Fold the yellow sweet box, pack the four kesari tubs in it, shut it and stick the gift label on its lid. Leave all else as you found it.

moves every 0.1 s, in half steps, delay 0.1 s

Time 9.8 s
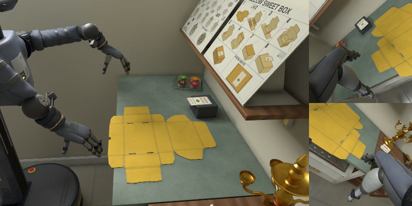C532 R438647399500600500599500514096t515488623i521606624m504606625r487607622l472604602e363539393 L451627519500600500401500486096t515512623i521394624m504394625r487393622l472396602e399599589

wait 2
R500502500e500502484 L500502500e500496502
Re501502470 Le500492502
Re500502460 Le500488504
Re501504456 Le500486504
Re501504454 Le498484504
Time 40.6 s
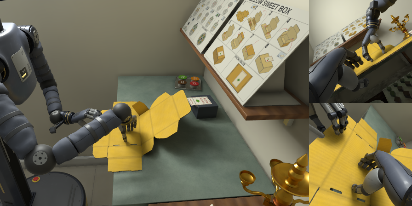C532 R468677459508600502497498600054t514512624i521581626m504582625r488582622l473584609e411643383 L434680476586550487451587508041t515481624i521425626m504425625r487425622l472423609e345669557

Rt505500500i499500500 L506498499
L518486500500500502500
L526472501501500508500
L524464501502500518500
Rt506499501 L518462500503500525500
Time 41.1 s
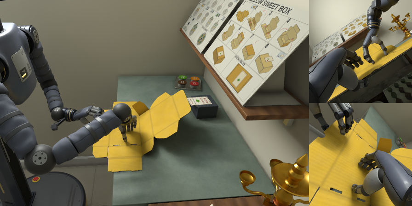C532 R468677459508600502497498600055t514512624i521582625m504582625r488582622l473584609e411643383 L437675477582556487445583508042t516483624i521425626m504425625r487425622l472423609e346669556

L524458501505500531500t499498501
L532456502506500533500t499495501e542502483
Rt507499501 L542460501506500535500e564498481
L548470501506500535500t499490499e577494478
L552476502504500535500t499488499
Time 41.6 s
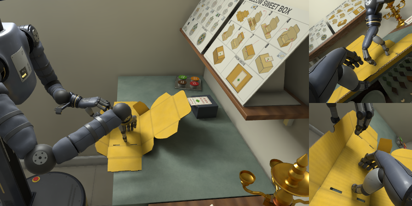C532 R469677459508600501497499600054t514512624i521582626m504582625r488582622l473584609e412642383 L444666477562578491423562512048t515489625i521425626m504425625r487425622l472423609e358669551

L554484502504500533500t500486498
Rt507499500 L552494504505500527500t500486498
Rt508499500 L544500503506500523500t500485498
L534504502504500517500t501486498
L528504503503498512500t501487498
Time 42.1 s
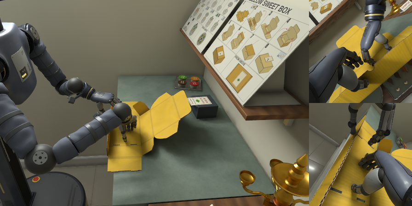C532 R469677459508600501497499600055t516512624i521582626m504582625r488582622l473584609e412642383 L454664477542591493411542515042t514482624i521425626m504425625r487425622l472423609e373666546

Lt501488498
Ri500499500 L508502503500498498500
Rt504499501 L485504504498498486500
L465506510497498473500t500493499
Ri500499500 L447512522496498465500
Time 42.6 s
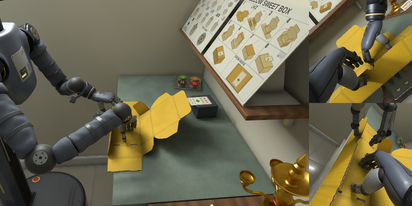C532 R469677459508600501497500600055t517512625i521582625m504582625r488582622l473584609e412642383 L451664478548587493414549513034t516474623i521425626m504425625r487425622l472423609e368668548

L440522536494500461500t499498500e390506568
Rt503498500 L440536552493500459500t498501500e378492579
L449540565487500468500t498503501e386478582
Rt502498500i501499500 L463532576474504501500t499505501e429458593
L483518585462508530500t500506501e472440608
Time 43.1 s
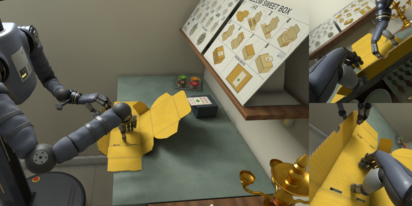C532 R468677459508600501497500600055t517512624i521582625m504582625r488582622l473584609e412642383 L437670493568571482428570505035t514475624i521425626m504425625r487425622l472423609e341664569

L495510580459508540500e494430604
Rt501499501 L504506569466506534500t501503500e506430589
L515504550473504527500
L519502530482502520500t500501500
Rt500499500i500499501 L513502513
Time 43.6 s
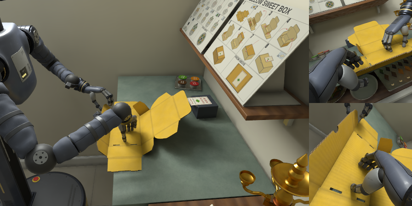C532 R469677459508600500498500600055t517512625i521582625m504582625r488582622l473584609e412642383 L437671508545578457412547493040t515480624i521425626m504425625r487425622l472423609e343648590

L508502503498500502500
hold
Rt499499500
L508500501502500502500
Ri501499500 L524490503502502504500
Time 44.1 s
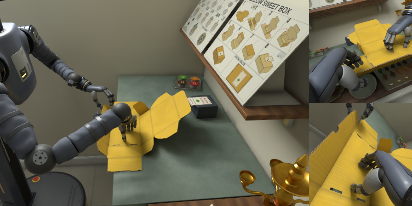C532 R468677459508600501498499600055t516512624i520582626m504582625r488582622l473584609e412643383 L438671509544578456411545492040t515480624i521425626m504425625r488425622l472423609e344647590

L544480503501506506500
Rt499499500 L556476500501506510500
L557476494502508514500
L552480484504508519500
L545486473504508519500
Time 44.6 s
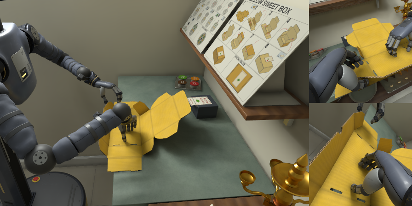C532 R468677459508600501498499600055t516511624i521581625m504582625r488582622l473584609e412643383 L450665508533583455407536499042t514482625i521425626m504425625r488425622l472423609e362642592

Rt498500501i502500501 L536494464502508518500t501498500
L529498457502508518500e565492479
L523498452503506512500t502498500e557500472
L519500452501504506500t502498500e542512466
Rt497500500 L511504453e528520465
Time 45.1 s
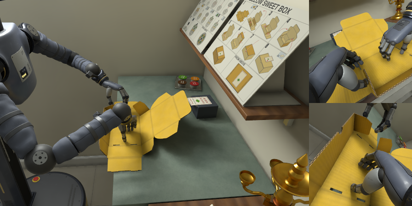C532 R468677459508600501498499600055t516512625i521582626m504582625r488582622l473584609e412643383 L456664497519588455403524505041t514481624i521425626m504425625r487425622l472423609e378642585

L503508454e518522466
Ri501500500 L498510462t502499500e511520471
Rt496499500 L495510471t502499500
L498508484t502500500
L501504494
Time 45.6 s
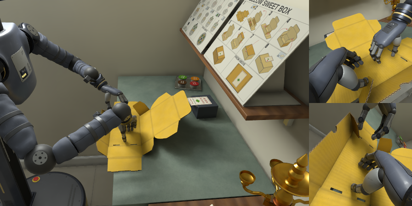C532 R468677459508600501498500600054t516512625i521582626m504582625r488582622l473584609e412642383 L455665488519587455403524505039t516479624i521425626m504425625r487425622l472423609e381646579

Rt496499499 L504494504
L502482514t501507500i500495500m500495500r500495500l500495500
L497470526t500518500i500487500m500487500r500487500l500487500
L489462531t500529499i500479500m500480500r500483500l500482497
Rt495499500 L484460532t500534496i500477499m500476500r500476500l500482494
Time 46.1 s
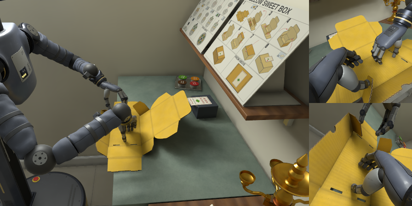C532 R468677459508600501498499600055t516512624i521582625m504582625r488582622l473584609e411643382 L453659493519587455403524505068t516496625i521412626m504413626r487413622l472409609e380642583

L484464534t501530492m500481500r500483500l500487494
L487472545t499510497i500492499l500491495
L492488553500496498500t499496501i500496499r500495499
Rt495499501i502499500 L503506561503488490500t499491504l500498499
L511524566508476483500e447502520
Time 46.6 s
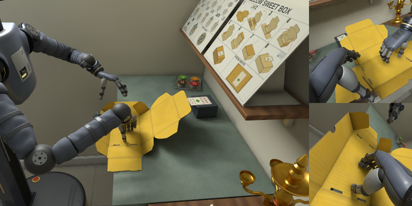C532 R468677459508600501498499600055t516512624i521582625m504582625r488582622l473584609e411643382 L450653506524587457404527502096t515515622i521394624m504394626r487394621l473398604e371636593

L510538570513462473500e437528503
L506546569516454464500e425552484
Rt495500500 L493552566516450462500e417562471
L479554562516450462500
L470554553514454463500
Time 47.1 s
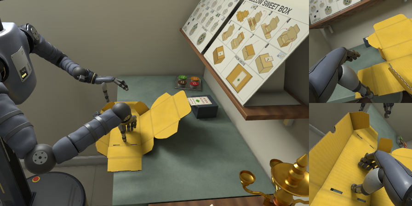C532 R468677459508600500498500600055t515512625i522582625m504582625r488582622l473584609e412642383 L449664526562577486423557471096t515513623i521394624m504394626r487393621l472396602e351648589

L467552543514460467500
L477544528511466475500
Ri500500501 L490536515508474483500
L499522506505486491500
hold
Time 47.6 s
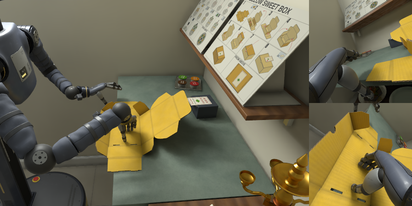C532 R468677459508600501498499600055t515512625i521582625m504582625r488582622l473584609e411642383 L444673534578562511447574459096t515513623i521394624m504394626r487393621l472396602e339657579

hold
Rt496499499
hold
hold
L506504499
Rt498500500
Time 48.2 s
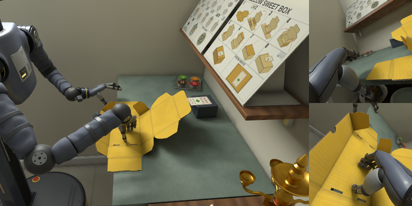C532 R468677459508600502498498600055t513511624i521582626m504582625r488582622l473584609e411643382 L444673534578562511447574459096t515513623i521394624m504394626r487393621l472396602e340658578

Rt499500500
Rt500500501 L504502500
Rt501500501
L512506501
Rt502500501 L528516503
Ri500500499 L540518502e527508493
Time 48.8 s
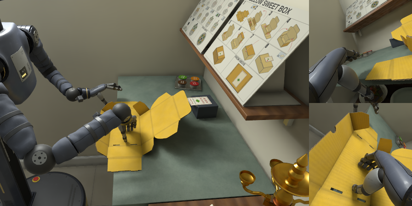C532 R468677459508600502498499600055t512512624i521582626m504582625r488582622l473584609e411642382 L446675534578562511447574459096t515513623i521394624m504394626r487393621l472396602e341658578

Rt503500500 L546508503e533506494
L540490502e527502497
Rt504500500 L526468501e518498502
Ri499500501 L516452502496500502500e515492510
Rt504501500 L519446506485502506500t500498501
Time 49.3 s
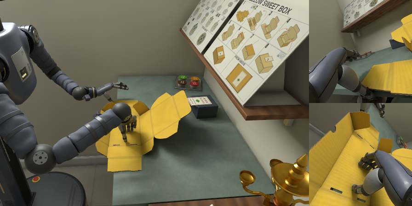C532 R468677459508600501497500600055t513512624i521582624m504582625r488582622l473584609e412642383 L454670535577562510447573458096t515515622i521394624m504394626r487393621l472396602e347658578

Rt505501501 L522446504475506509500
Ri500499501 L521444496467510510500
Rt505500501 L519446488461512510500t501495502
L520454480456516513500t501494502
Rt506500500i500498501 L526460469454522515500t502494502e533474526
